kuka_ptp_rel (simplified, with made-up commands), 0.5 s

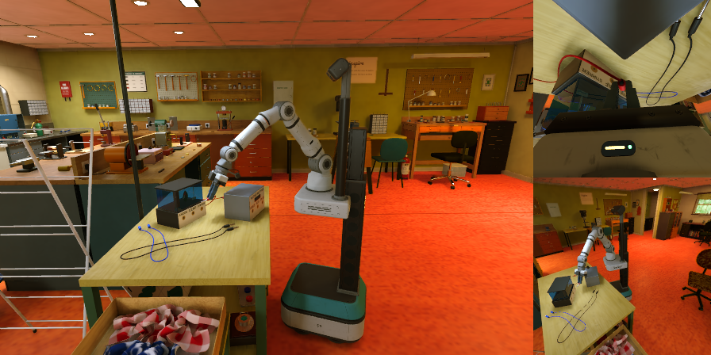R joints -51 35 92 -2 25 2, 496 528 124, 31 36 -88, -76 64 -1, 12. Torso joints 490. Base. Camera -207 1676 569, 33 -91 -26, -94 -34 -1

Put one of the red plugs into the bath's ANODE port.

PTP_REL {A1 -6.75, A2 5.33, A3 -5.56, A4 -29.98, A5 4.31, A6 50.11}
GRIP(0.0)
